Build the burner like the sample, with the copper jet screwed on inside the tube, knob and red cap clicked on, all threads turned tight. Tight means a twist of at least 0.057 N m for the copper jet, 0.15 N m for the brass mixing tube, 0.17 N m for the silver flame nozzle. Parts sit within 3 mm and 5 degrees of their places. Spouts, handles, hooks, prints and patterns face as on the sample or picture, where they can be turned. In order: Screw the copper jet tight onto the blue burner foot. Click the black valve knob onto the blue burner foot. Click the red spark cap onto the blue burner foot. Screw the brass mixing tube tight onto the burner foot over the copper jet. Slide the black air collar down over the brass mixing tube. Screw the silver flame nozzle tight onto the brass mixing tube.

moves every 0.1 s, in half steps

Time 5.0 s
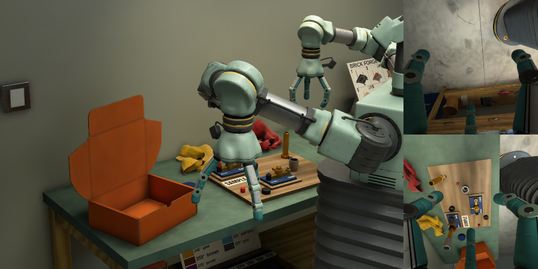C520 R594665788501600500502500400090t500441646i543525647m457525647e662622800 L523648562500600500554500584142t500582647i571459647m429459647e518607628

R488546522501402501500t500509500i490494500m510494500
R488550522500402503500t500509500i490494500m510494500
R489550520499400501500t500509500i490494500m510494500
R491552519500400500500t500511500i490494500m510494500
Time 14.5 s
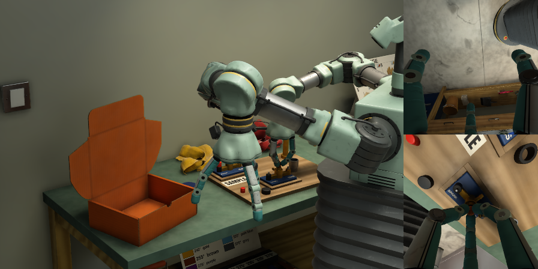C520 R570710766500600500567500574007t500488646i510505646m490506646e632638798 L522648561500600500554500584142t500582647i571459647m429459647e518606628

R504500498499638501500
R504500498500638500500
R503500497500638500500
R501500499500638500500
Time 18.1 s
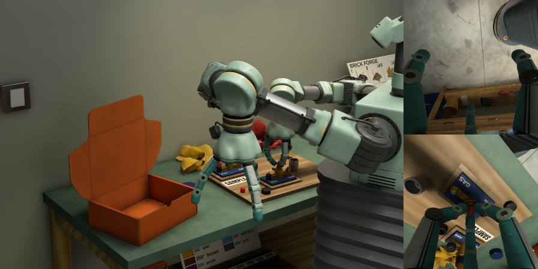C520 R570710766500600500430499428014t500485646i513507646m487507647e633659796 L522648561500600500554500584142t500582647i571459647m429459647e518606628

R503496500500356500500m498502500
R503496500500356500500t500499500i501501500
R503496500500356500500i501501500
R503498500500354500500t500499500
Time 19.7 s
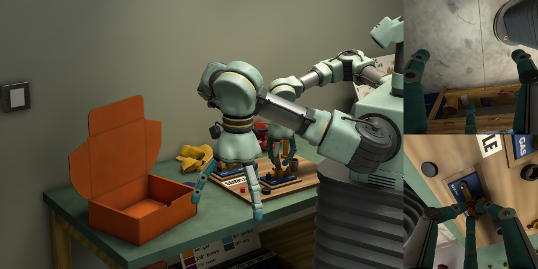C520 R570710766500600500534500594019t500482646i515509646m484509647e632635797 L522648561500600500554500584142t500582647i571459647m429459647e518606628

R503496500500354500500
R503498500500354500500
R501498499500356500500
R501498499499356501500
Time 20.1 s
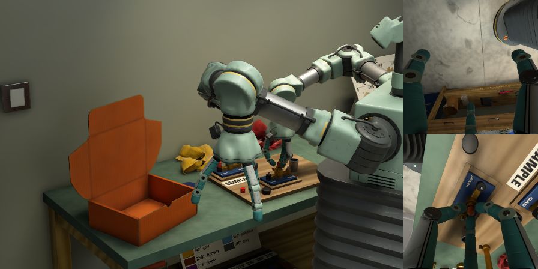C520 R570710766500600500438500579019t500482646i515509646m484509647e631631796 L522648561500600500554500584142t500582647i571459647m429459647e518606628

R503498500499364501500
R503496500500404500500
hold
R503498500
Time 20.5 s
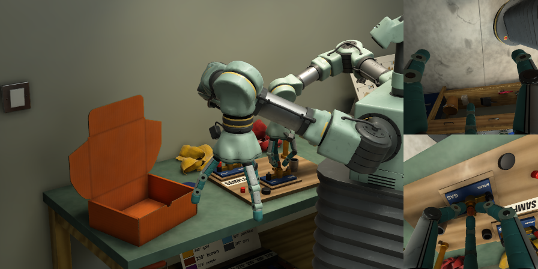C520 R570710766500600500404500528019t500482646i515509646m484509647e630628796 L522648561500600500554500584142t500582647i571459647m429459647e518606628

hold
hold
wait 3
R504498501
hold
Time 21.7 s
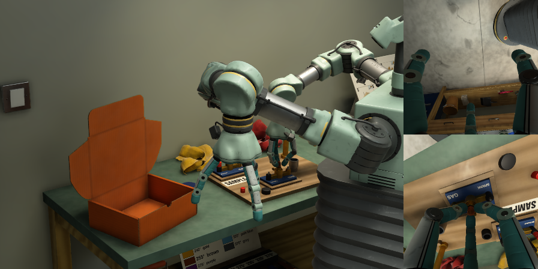C520 R570710766500600500404500527015t500485646i513508646m487508647e630628796 L522648561500600500554500584142t500582647i571459647m429459647e518606628

R501496499500524500500t500504500i496498500m505497500
R503498500500560500500t500504500i496498500m501499499
R503500500500600500500t500499500i496497500
R503500500500628500500t500503499i496498498m506496497
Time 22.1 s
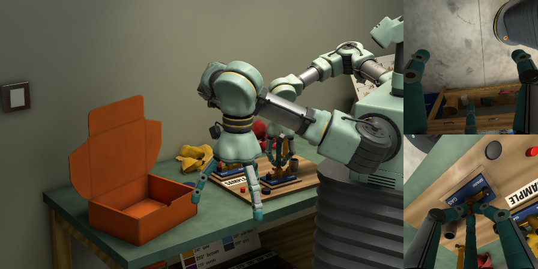C520 R570710766499600500423499564010t500487647i510506647m488507647e631629796 L522648561500600500554500584142t500582647i571459647m429459647e518606628

R503500500499638499500t500508496i490495494m513492494
R503498500499638499500t500513493i485492489m518489489
R504498498499638501500i484492490m518489489
R504498498500638500500m517489489
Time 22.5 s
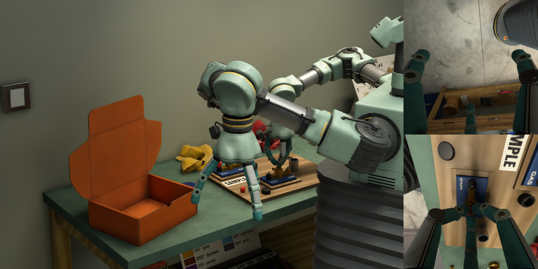C520 R570710766500600500497500600007t500489646i510505646m490507647e631634797 L522648562500600500554500584142t500582647i571459647m429459647e518606628

R504498498500640500500
R504498498500640500500i484493490
R503498497500638500500
R503498497500638500500
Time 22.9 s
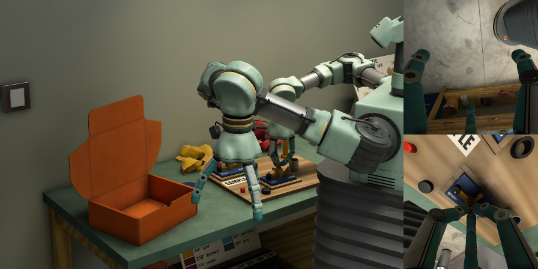C520 R570710766500600500574500568007t500489646i510505646m490507647e632638798 L522648561500600500554500584142t500582647i571459647m429459647e518606628

R503498497500638500500
R503498497499640501500
R503498497499638501500i483493490m515488490
R503498497500638500500
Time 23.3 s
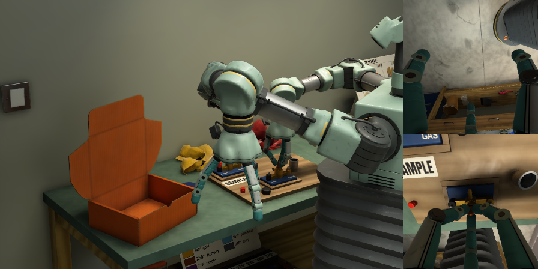C520 R570710766499600500599501489007t500489646i510505646m490506647e633644798 L522648562500600500554500584142t500582647i571459647m429459647e518606628

R501498499500638500500
R501498499500638500500
R501498499500638500500
R501498499500638500500
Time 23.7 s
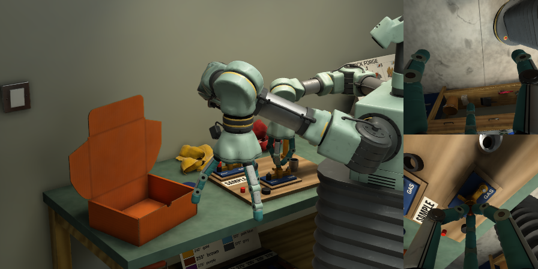C520 R570710766500600500557500418007t500488646i510505646m490506647e633649798 L523648561500600500554500584142t500582647i571459647m429459647e518606628

R501498499500640500500
R501498499499640501500
R501498499499638501500
R500498500500638500500
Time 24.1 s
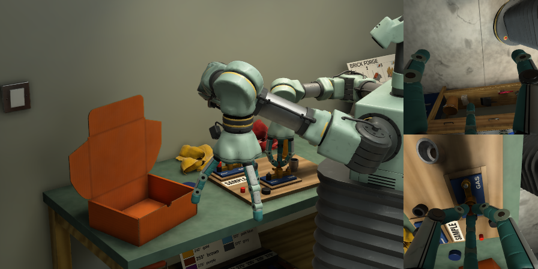C520 R570710766499600500475500403007t500488646i510505646m490506647e634655797 L522648561500600500554500584142t500582647i571459647m429459647e518606628

R500498500500638500500
R500498500500638500500i483494490
R500498500500638500500
R501498501500638500500
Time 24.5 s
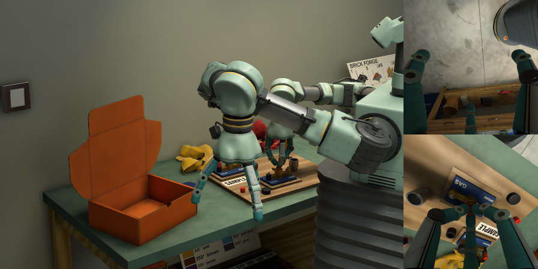C520 R570710766500600500411500455007t500488646i509505646m490506647e633661796 L522648561500600500554500584142t500582647i571459647m429459647e518606628

R501498501500632500500
R501498501499592501500
R503498500499546501500
Rt500510495i486496492m513490492
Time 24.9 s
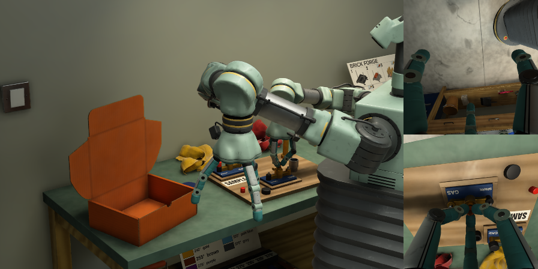C520 R570710766499600500400499505007t500488646i509505646m489506647e633666795 L522648561500600500554500584142t500582647i571459647m429459647e518606628

Rt500511495i484495491m515489491
Rt500508496i488497493m511491493
Rt500506497i491498495m508493495
R501498501501494499500t500502499i497499499m503498499
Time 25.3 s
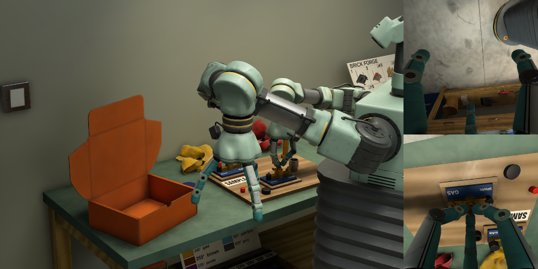C520 R570710766499600500400499505008t500488646i509506646m489506647e633666795 L522648561500600500554500584142t500582647i571459647m429459647e518606628

R501498501500482497500t500499500i501500500m500501500
R503498500500440497500t500498500i502501500m498501500
R503500500499398499500t500497500i502502500m497501500
R503500500500368500500t500497500i503502500m497502500
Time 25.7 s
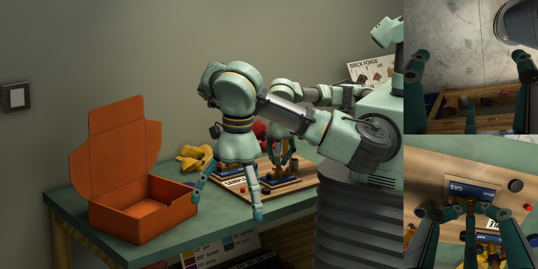C520 R570710766501600500403501474012t500485646i512507646m487507647e633663795 L522648561500600500554500584142t500582647i571459647m429459647e518606628

R503498500500358500500
R503496500499356501500i503501500m498502500
R503496500499356501500t500499500i502501500
R503498500499356501500m499500499
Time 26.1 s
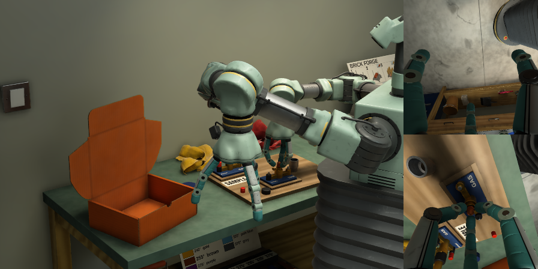C520 R570710766500600500468500405019t500483646i515508646m485509647e633656797 L522648561500600500554500584142t500582647i571459647m429459647e518606628

R503498500500356500500t500499500
R503498500500356500500
R503496500500356500500
R503496500500356500500
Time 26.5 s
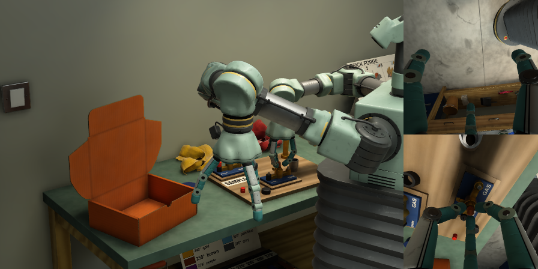C520 R570710766500600500554500416019t500482646i515508646m484509646e633650798 L522648561500600500554500584142t500582647i571459647m429459647e518606628

R503496500500356500500
R503498500500356500500
R503498500499356499500
R503498500499356499500
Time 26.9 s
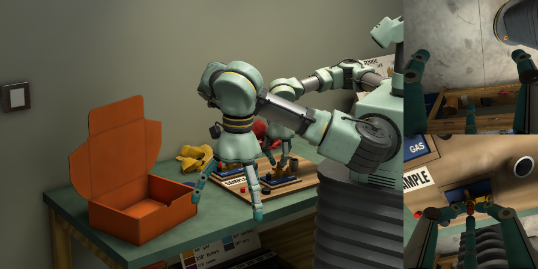C520 R570710766501600500599499488019t500482646i515508646m484509646e632644798 L522648561500600500554500584142t500582647i571459647m429459647e518606628

R503498500499356501500
R501498499499356501500
R503496500499356501500
R501496501500354500500
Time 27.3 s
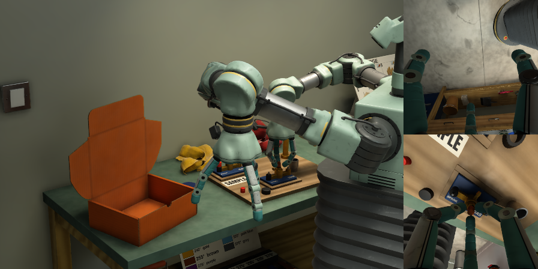C520 R570710766500600500572500570019t500482646i515508646m484509646e632639798 L522648561500600500554500584142t500582647i571459647m429459647e518606628

R501498501500356500500
R501498499500356500500
R503498500499356499500
R503498500499356499500
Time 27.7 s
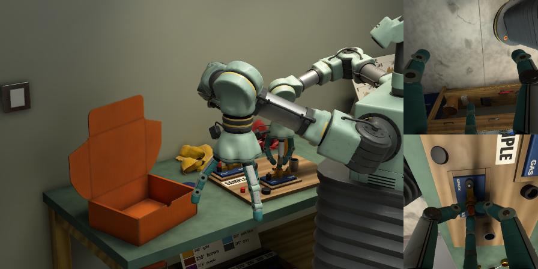C520 R570710766501600500491500600019t500482646i515508646m484509646e631634797 L522648561500600500554500584142t500582647i571459647m429459647e518606628

R503498500500356500500
R503498500499356501500
R501496499499354501500
R503496500499356499500
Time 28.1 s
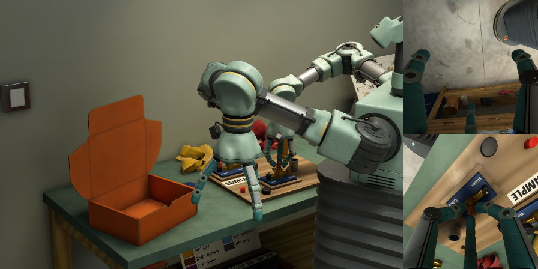C520 R570710766500600500417500555019t500482646i515508646m484509646e630630796 L522648561500600500554500584142t500582647i571459647m429459647e518606628

R503498500500364500500
R503498500500406500500
R501498499500452500500
hold
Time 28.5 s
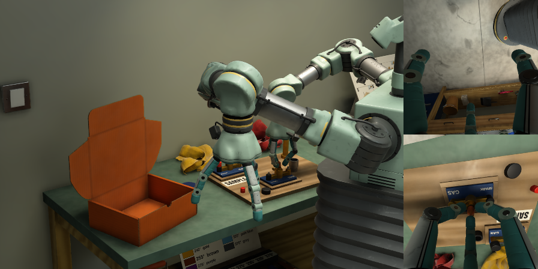C520 R570710766500600500400500506019t500482646i515508646m484509646e629627795 L522648561500600500554500584142t500582647i571459647m429459647e518606628

R503498500500498500500
hold
Rt500504500i497498500m503499500
Rt500505500i496498500m504498500
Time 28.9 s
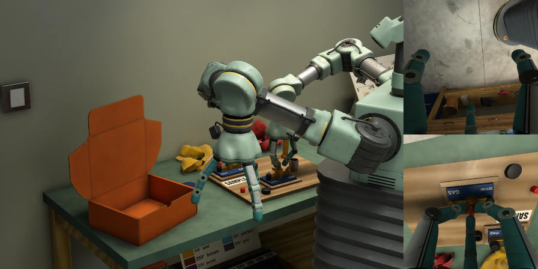C520 R570710766500600500400500505016t500484646i514508646m485508646e629627795 L522648561500600500554500584142t500582647i571459647m429459647e518606628

R504496498499502501500i496498500
R504496498499504501500t500505500i496498500m504498500
R503498500499506501500t500505500i496498500m504498500
R503498500500512500500t500501500i499499500m501500500
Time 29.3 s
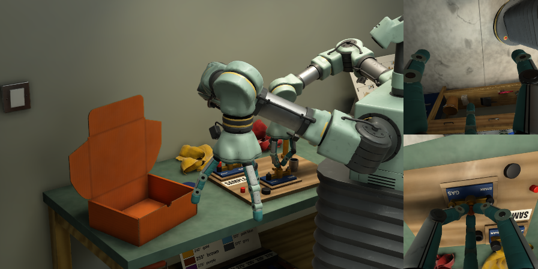C520 R570710766500600499400500508010t500488647i511506647m488507647e630627796 L522648561500600500554500584142t500582647i571459647m429459647e518606628

R503498500500522500500t500504497i493496496m507496496
R503500500500542500500t500509494i487492491m513492492
R503500500500564500500t500513493i483491489m516490490
R503498500500594500500t500512494m515491490
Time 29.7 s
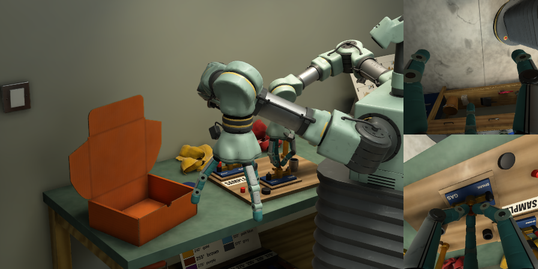C520 R570710766500600499407500536007t500489646i510505646m489506646e630628796 L522648561500600500554500584142t500582647i571459647m429459647e518606628

R503496500500612500500t500511494
R503496500500600500500
R503496500500574500500
R503496500500554500500
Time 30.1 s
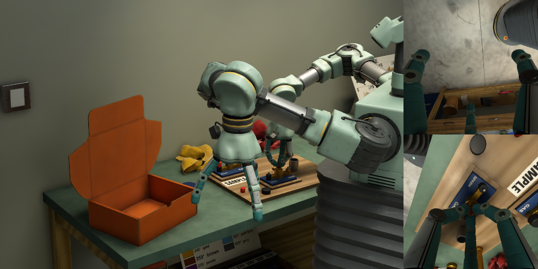C520 R570710766500600500440500580007t500489646i510505646m490506646e631631796 L522648561500600500554500584142t500582647i571459647m429459647e518606628

R503496500500548500500
R504498501500546500500
R504498501500550500500
R503496500500576500500
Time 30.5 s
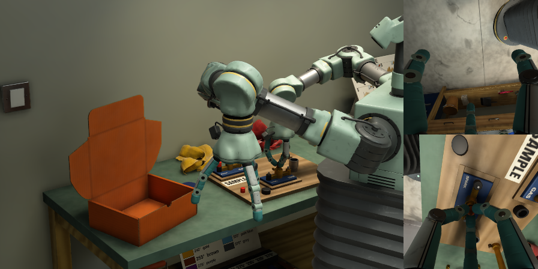C520 R570710766500600499467500595007t500489646i510505646m490506646e631632797 L522648561500600500554500584142t500582647i571459647m429459647e518606628

R503496500500602500500
R503498500500598500500
R504498501500574500500
R504496501500554500500
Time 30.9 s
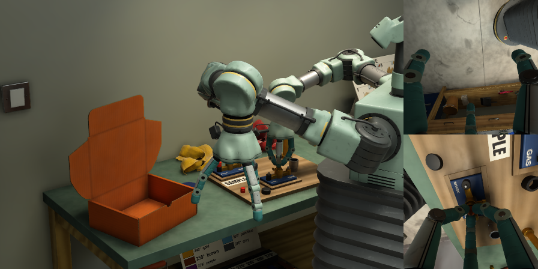C520 R570710766500600499517501599007t500489646i510505646m490506646e632635797 L522648561500600500554500584142t500582647i571459647m429459647e518606628

R506496500500546500500
R504498498500546500500
R503498500500550500500
R503496500500576500500
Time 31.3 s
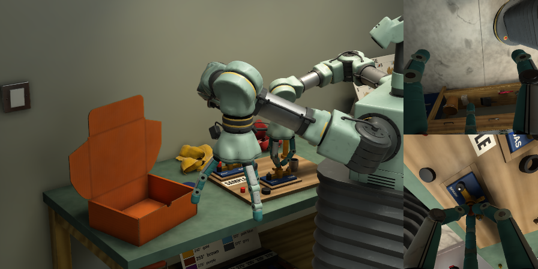C520 R570710766500600499549501587007t500489646i510505646m490506646e632637797 L522648561500600500554500584142t500582647i571459647m429459647e518606628

R503496500500606500500
R504498498500630500500
R504498498500636500500
R504498498500638500500
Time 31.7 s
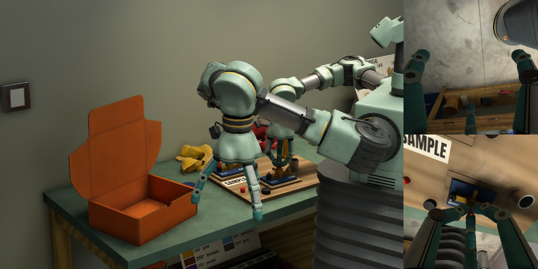C520 R570710766500600500596500528007t500489646i510505646m490506646e633641798 L522648561500600500554500584142t500582647i571459647m429459647e518606628

R503498500500638500500
R503498500499638499500i483493490m513491491
R504498498499638499500
R504498498500638500500
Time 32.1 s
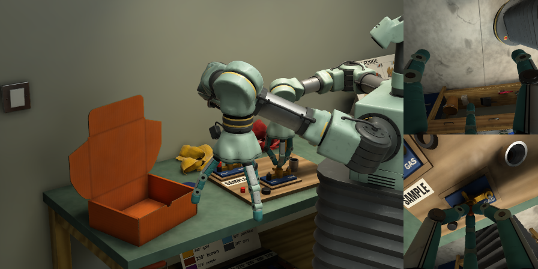C520 R570710766500600499584500446007t500489646i510505646m489505646e633646798 L522648561500600500554500584142t500582647i571459647m429459647e518606628

R503498497500638500500
R503498497500638500500
R501498499500638500500
R501498499500638500500
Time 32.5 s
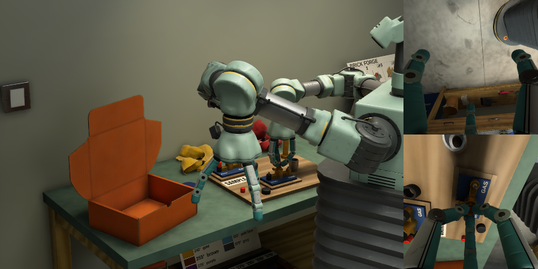C520 R570711766500600500515500401007t500489646i509506646m489505646e634652798 L523648562500600500554500584142t500582647i571459647m429459647e518606628

R501498499500636500500i485493491m515492491
R501498499500636500500
R501498499500638500500
R501498499500638500500
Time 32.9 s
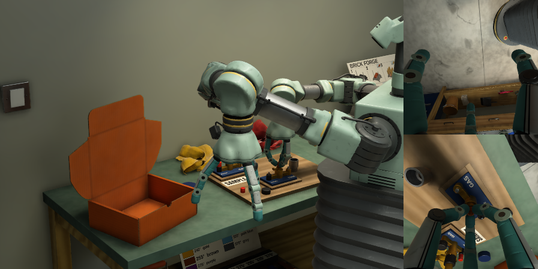C520 R570711766500600500436500423007t500489646i509506646m489505646e634658797 L522648561500600500554500584142t500582647i571459647m429459647e518606628

R501498499500638500500
R500498500500638500500
R501498501500630500500
R501498501500590500500i486492491m516493491
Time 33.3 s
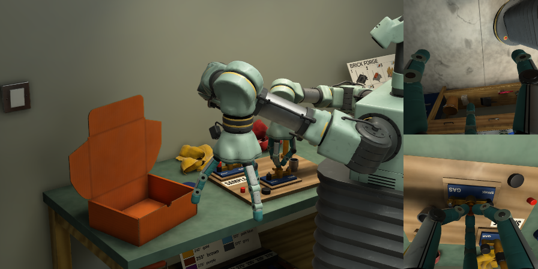C520 R570711766500600500400500495007t500489646i509506646m489505646e633664795 L522648561500600500554500584142t500582647i571459647m429459647e518606628

R503498500500544500500
R503498500500512500500
hold
hold
R503498500499494501500t500509496i489494494m512494494
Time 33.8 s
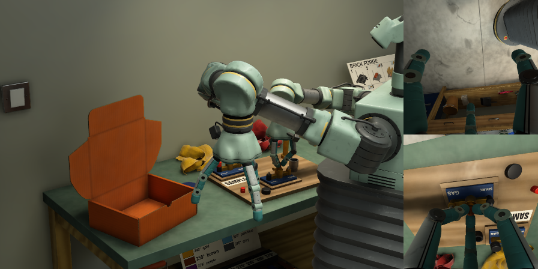C520 R570711766500600500400500506007t500489646i510506646m489506646e633666795 L522648561500600500554500584142t500582647i571459647m429459647e518606628

R503498500499480501500t500503499i496498498m504498498
R503498500499442501500t500499500i501500500m499500500
R501498501501400501500t500498500i502501500m498501500
R501498501501372501500t500497500i503501500m498502500
